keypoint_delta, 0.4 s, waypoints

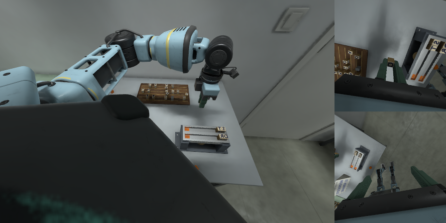R 315 85 -15, 0 100 0, 65 0 -76, 110. L 147 350 329, 0 100 1, -6 1 -100, 17. Base. Head 50 51. Camera 480, 0 78 63, 100 0 0

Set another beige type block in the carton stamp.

R500501500 L531494402501499516499499482 B500500500 E499500
